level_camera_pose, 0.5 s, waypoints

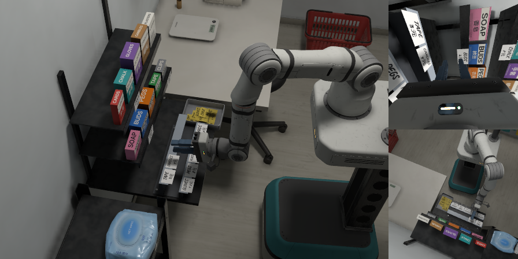R -67 1316 1045, -97 16 19, -16 -99 3, 26. Camera 1446, 0 76 65, 100 0 0
R483829511403516519484401503026

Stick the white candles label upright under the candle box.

R494842512408534518467406506026
